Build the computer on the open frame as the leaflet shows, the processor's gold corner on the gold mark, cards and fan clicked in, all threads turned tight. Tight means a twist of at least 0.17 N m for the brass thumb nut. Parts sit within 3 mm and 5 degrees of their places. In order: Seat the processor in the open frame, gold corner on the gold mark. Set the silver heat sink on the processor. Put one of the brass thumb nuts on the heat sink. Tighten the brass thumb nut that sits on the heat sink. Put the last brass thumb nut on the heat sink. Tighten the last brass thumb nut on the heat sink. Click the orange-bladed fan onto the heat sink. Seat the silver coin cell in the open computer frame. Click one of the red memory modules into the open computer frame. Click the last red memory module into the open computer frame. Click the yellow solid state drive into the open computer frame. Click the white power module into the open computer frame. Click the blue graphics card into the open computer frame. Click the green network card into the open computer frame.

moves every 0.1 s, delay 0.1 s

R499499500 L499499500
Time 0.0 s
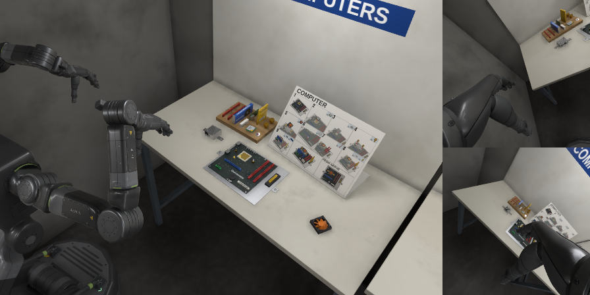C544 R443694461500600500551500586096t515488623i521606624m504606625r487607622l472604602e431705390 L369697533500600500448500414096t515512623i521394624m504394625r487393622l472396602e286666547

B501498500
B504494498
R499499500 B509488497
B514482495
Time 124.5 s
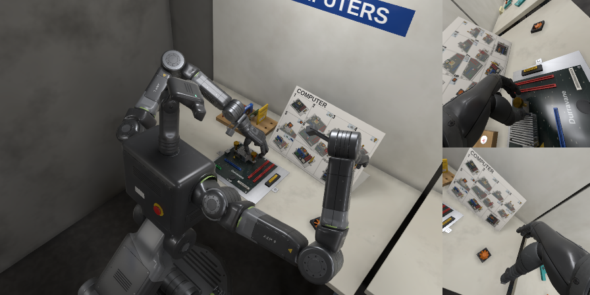C544 R591694428500600500569500573096t515488623i521606624m504606625r487607622l472604602e564705362 L536761514500600501404500528034t515478625i524429625m506429626r490460566l478461559e452680557

L500498501500468499500e507521507
L500499501500459500500
L500499500500450500500
L500499499500445500500
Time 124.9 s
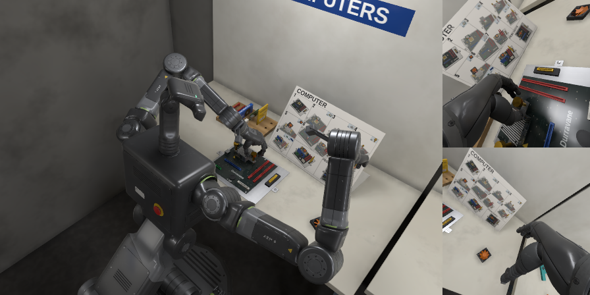C544 R591694429500600500569500573096t515488623i521606624m504606625r487607622l472604602e564705362 L536761514500600500402500481034t515478625i524429625m506429626r490460566l478461559e455685558

L499499499500445500500
L499499500500445500500e541498465
L498499501500444501500
L499499500501444501500e536522474
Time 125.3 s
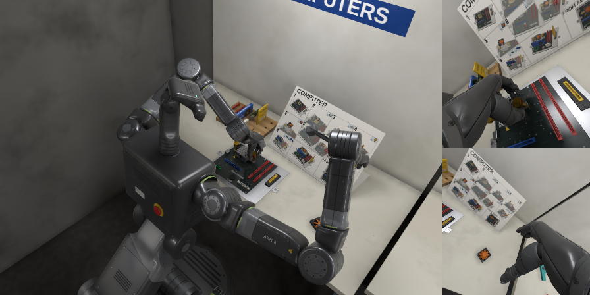C544 R591694428500600500569500573096t515488623i521606624m504606625r487607622l472604602e564705362 L537761514501600499443500418034t515478625i524429625m506429626r490460566l478461559e470684548

L499500499500445501500t500496500i500503500m500504500e533549485
L498501499500445501500t500490500i500509500m500510500e528548485
L497500500500450501500t500497500i500501500m500501500
L498499499500469501500t500493498i499503499m500503498r500500499
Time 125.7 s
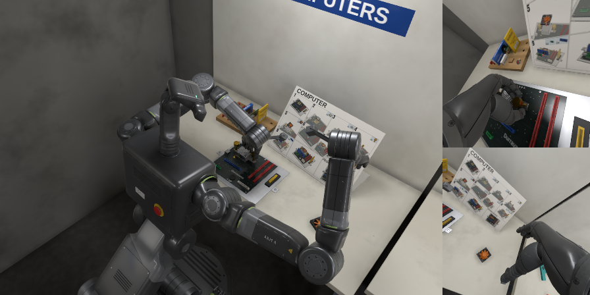C544 R591695428500600500569500573096t515488623i521606624m504606625r487607622l472604602e564705362 L537761514501600500518500402026t515474625i524433625m506433626r490460566l478461559e483698540

Lt501488497i499505499m500506498r500500497l501499498
Lt501485496i499508498m500508497
L498499501500506500500r500500497l501499497
L498499501500525499500m500507498r500500497
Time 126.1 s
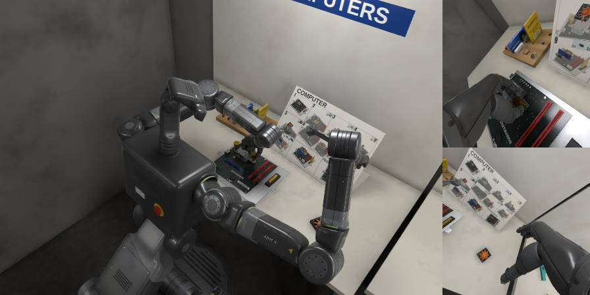C544 R591694428500600500569500573096t515488623i521606624m504606625r487607622l472604602e564705362 L537761514500600500544500410018t515469624i524436625m506435625r490460563l479460557e486701537

L499499500500544499500t500490497i499504499m500505498l500500498
L499499500500554500500t500492498i500503500m500504499r500500497l500500498e478483522
L499499501500555500500t500490497m500505498l500500498
L499499501500554500500t501489497i499504499m500506498r500499497l500499498
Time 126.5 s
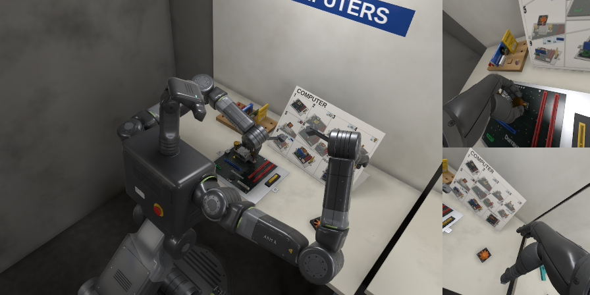C544 R591694428500600500569500573096t515488623i521606624m504606625r487607622l472604602e564705362 L537761514500600500493500400018t515469624i523436625m506436625r490460560l479460555e480697543

L499499501500555500500t501487496i499505498l500499498
L500500500500556500500r500499498l500499498
L500500500499555500500r500499499
L500499500499555500500r500499499e459507527
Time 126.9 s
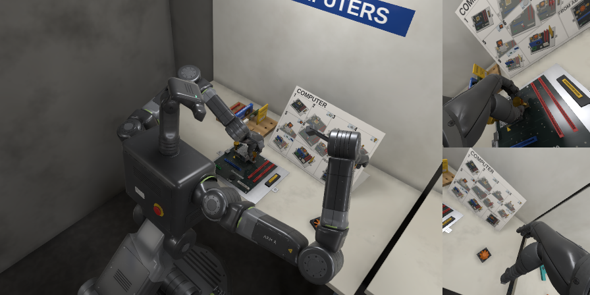C544 R591694428500600500569500573096t515488623i521606624m504606625r487607622l472604602e564705362 L536761514499600500425500433018t516469624i523437625m506436625r490459557l478459552e466696556

L500499501499553499500
L500499500500548499500
L500499500499543499500
L500499500499540499500
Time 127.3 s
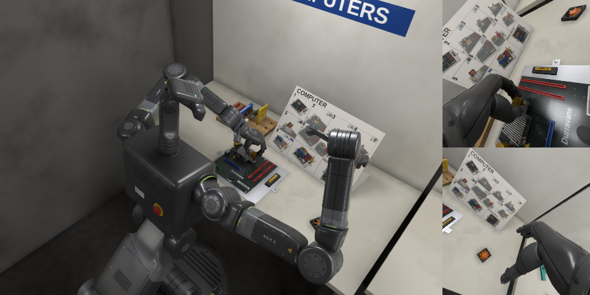C544 R591694428500600500569500573096t515488623i521606624m504606625r487607622l472604602e564705362 L536761514499600501400499502018t516469624i524437625m506436625r490458556l478459551e451699564

L501499500499539499500
L501499500500538500500
L501499499500540500500e511540499
L501499499499545500500e519547494
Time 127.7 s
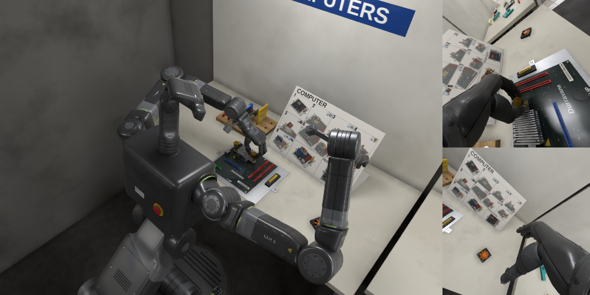C544 R591694428500600500569500573096t515488623i521606624m504606625r487607622l472604602e564705362 L536761514500600501416500554018t516470624i524437624m507437625r490458556l478459551e449704566

L500499500499550501500t498486496i500503499r499499499
L500499499499553501500
L500499499499554500500
L500499498499556500500e545497471
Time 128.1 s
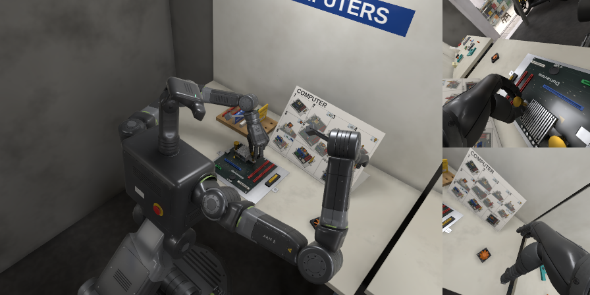C544 R591694428500600500569500573096t515488623i521606624m504606625r487607622l472604602e564705362 L536761515500600501468499595018t517470624i524437625m507437625r490457556l478459551e459719562

L500499498500556501500
L500499498501556501500
L499499498500556501500e540485460
L499499498500556501500t496488496i499505499e536480460
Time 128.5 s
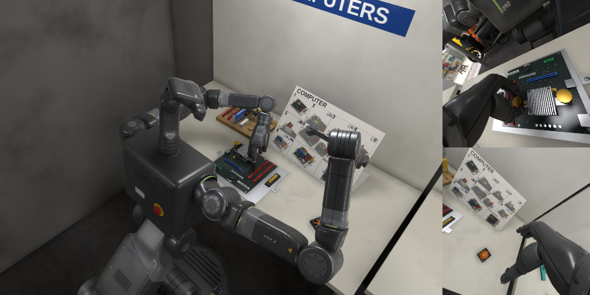C544 R591694428500600500569500573096t515488623i521606624m504606625r487607622l472604602e564705362 L537761515501600500544499590018t517469624i524436625m507436625r489457556l478459551e476718550

L499498498500550501500e528480465
L498498498500530501500
hold
hold
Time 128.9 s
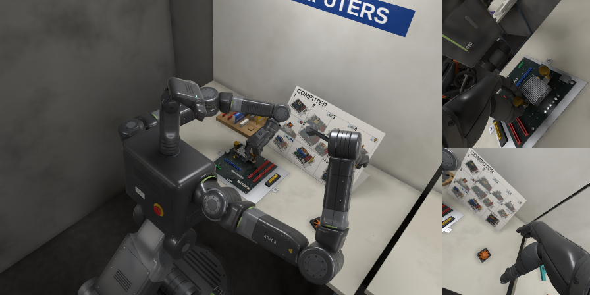C544 R591695428500600500569500573096t515488623i521606624m504606625r487607622l472604602e564705362 L537761514501600499589500546018t516468624i524436625m507436625r489457556l478459551e486711538

hold
Lt498489497
L499499498t499495499i499502500m500503499
L499499498500499500500t500501500i500499500m500499500
L499499498500495500500i500499500m500499500
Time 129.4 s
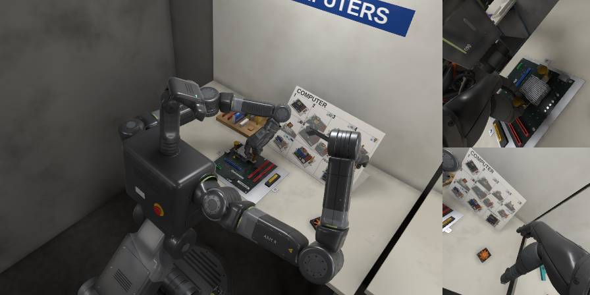C544 R591694428500600500569500573096t515488623i521606624m504606625r487607622l472604602e564705362 L537761515500600500589500545019t516469624i524436625m507435625r489457556l478459551e486711538

L499499498500477500500t500502500i500498500m500498500
L498499499500458500500t500502500i500498500m500498500e481502525
L498499501500447500500t500503500i500497500m500496500
L497498501500445501500t500505500i500496500m500496500r500502504l500501502
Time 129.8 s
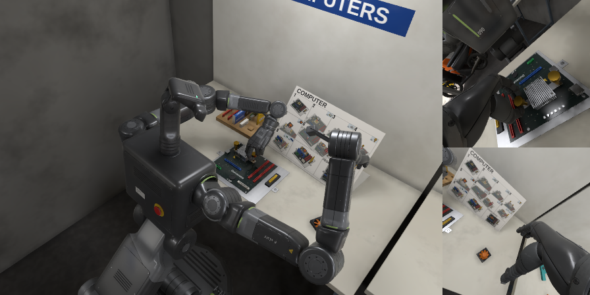C544 R592695428500600500569500573096t515488623i521606624m504606625r487607622l472604602e564705362 L537761514501600500565499576024t516472624i524433625m507433625r489457556l478459551e483712543

L497498500499444500500r500501504l501502505e460501536
L498498500499444500500t499503500r500502507l500501504
L498498500499444500500e456489530
L498500500499445500500t500501500i499499500r500499503l500500502
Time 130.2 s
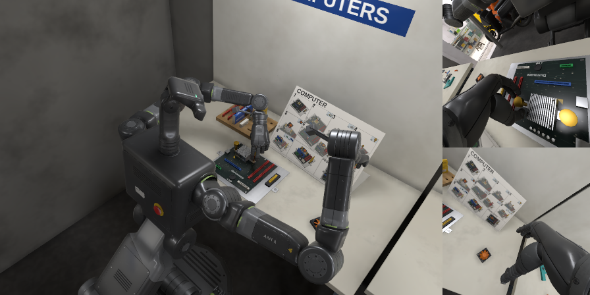C544 R591694428500600500569500573096t515488623i521606624m504606625r487607622l472604602e564705362 L537761514500600500493500600032t515477624i524430625m507429625r490460562l478460556e467712557

L499499500500448500500r500500502
L499498499500452499500r500500502l501500502e473464508
L498498499499458499500l501500502e484455499
L498498500499464499500r500500501
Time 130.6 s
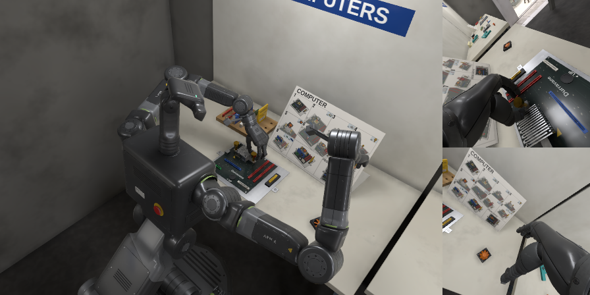C544 R591694428500600500569500573096t515488623i521606624m504606625r487607622l472604602e564705362 L537761514500600501429499571033t515477624i523429625m507429625r490460565l478460558e453702564

L499499500499468500500
L499499500500469500500l500501501
L498499499500469500500e505473487
L498499499500469500500e505496496
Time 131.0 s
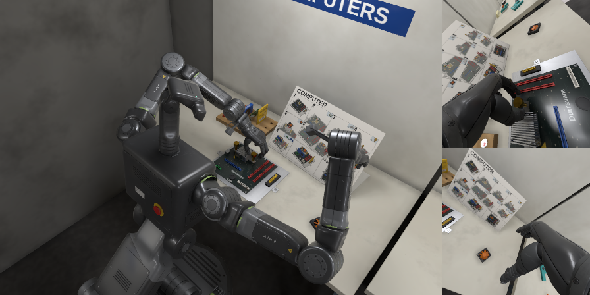C544 R591694428500600500569500573096t515488623i521606624m504606625r487607622l472604602e564705362 L536761514500600500405500532033t515477624i523429625m507429625r490460566l478461559e451685560

L499499500500469500500e506515504
L500499501500464500500l501500500e513522504
L500499501500455500500
L500499500500448500500
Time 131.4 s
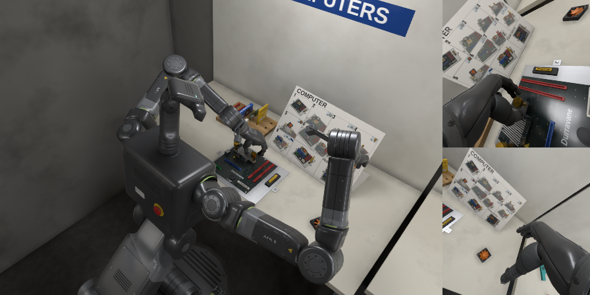C544 R591694428500600500569500573096t515488623i521606624m504606625r487607622l472604602e564705362 L536761514500600500401500485033t515477624i523429625m507429625r490460566l479461559e453687560

L500497499500445499500
L500499499500444500500e542496468
L499500500500444500500
L499499500501444501500
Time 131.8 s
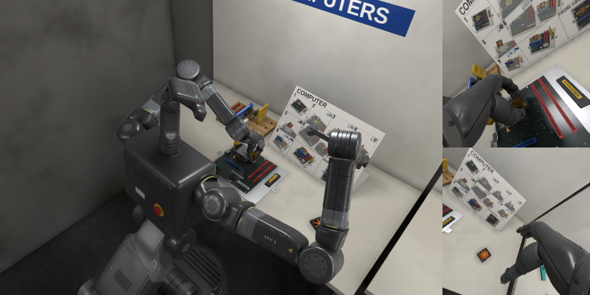C544 R591694428500600500569500573096t515488623i521606624m504606625r487607622l472604602e564705362 L537761514501600499440500420033t515477624i523429625m507429625r490460566l479461559e467688552

L498500500500444501500e536524473
L499499500500445501500t500496500i500504500m500505500e530537480
L498501500500444501500t500491500i500510500m500510500
L498500500500455501500t500499500i500501500m499501500
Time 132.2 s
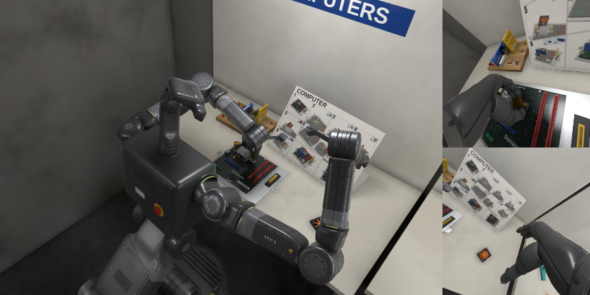C544 R591694428500600500569500573096t515488623i521606624m504606625r487607622l472604602e564705362 L537761514500600500514499401028t515475624i523431625m507432625r490460566l479461559e481696541

L498499500500476500500t500494499i500502499m499502499r500500499l500500499
Lt501490498i500503499m499504498r500500497l500500497
Lt501486497i499507499m500507498l501500497
L499499500500505500500r500500497
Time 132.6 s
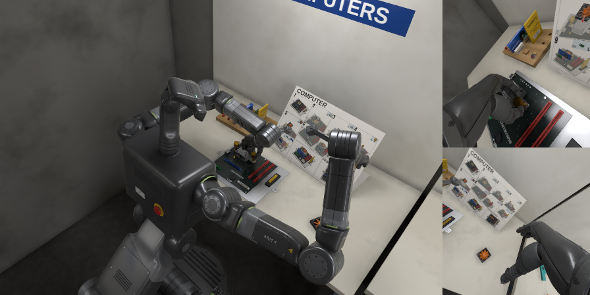C544 R591694428500600500569500573096t515488623i521606624m504606625r487607622l472604602e564705362 L537761514500600500544500410019t516469624i523436625m506435625r490460564l479461557e486701537

L499499500500511500500i499506499m500507498r500500497l501499498
L498499500500516500500t500488497l501499498
L498499500500518500500r500500497l500500498e495492505
L499500500500519500500t500488496l500500498
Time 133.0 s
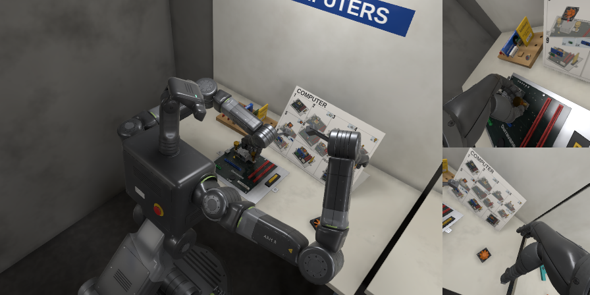C544 R591694428500600500569500573096t515488623i521606624m504606625r487607622l472604602e564705362 L537761514500600500529500404018t516469624i523436625m506436625r490460561l479460555e485700538

L499500500500519500500r500499497l500500498
L499499500500525499500e490500512
L499499501500538499500r500499498l500499498e482502521
L499500501500549500500
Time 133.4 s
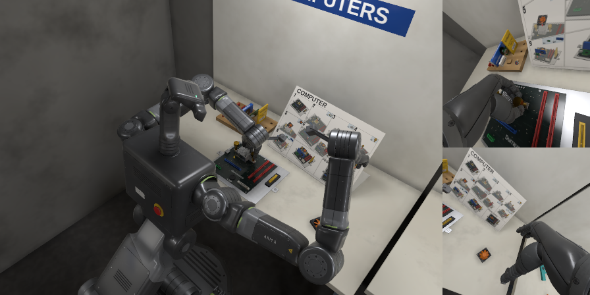C544 R591694428500600500569500573096t515488623i521606624m504606625r487607622l472604602e564705362 L537761514500600500496500400018t516469624i523436625m506436625r490459558l479460552e481698542

L499500501500555500500
L499499500500555500500r500499499l500499499
L499499500500555499500e460500530
L500500500499555500500
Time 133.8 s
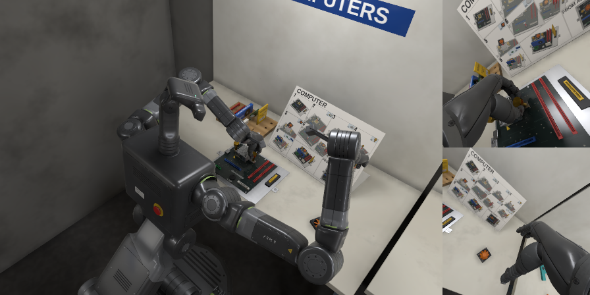C544 R591694428500600500569500573096t515488623i521606624m504606625r487607622l472604602e564705362 L536761514500600500428500430018t516469624i523437625m506437625r490458556l478459551e469698554

L499499500499555500500e460505524
L500499500500552499500
L500499500500546499500
L500499500499542499500
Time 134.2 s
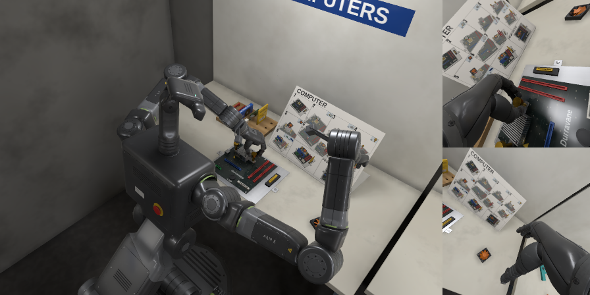C544 R591694428500600500569500573096t515488623i521606624m504606625r487607622l472604602e564705362 L536761514500600501400500499018t516470624i523437625m506437625r490458556l478458551e453700564

L500499500499540500500
L500499500500538499500
L500499500500538499500
L500499500500541500500
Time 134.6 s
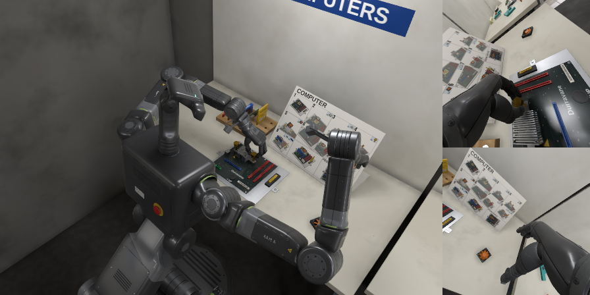C544 R591694428500600500569500573096t515488623i521606624m504606625r487607622l472604602e564705362 L536761514500600501414500551018t516470624i523438625m506437625r490458556l478458551e449704566

L500499500500545501500t498486496m500504498r499499500
L500499500500549501500
L500499499499552500500
L500499499499555500500
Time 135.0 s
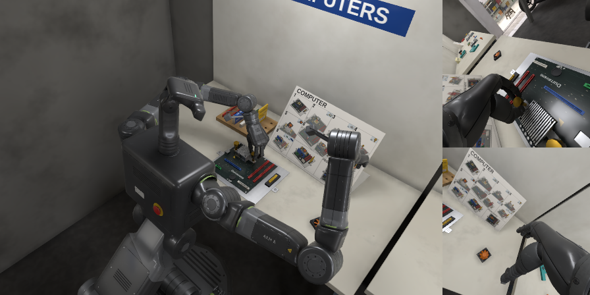C544 R591694428500600500569500573096t515488623i521606624m504606625r487607622l472604602e564705362 L536761514500600501462499593018t517470624i523437625m506437625r490457556l478458551e456714564

L500499499500556500500e545503470
L500499498500557500500
L500499498501556501500e545493461
L500499498501556501500e540484459
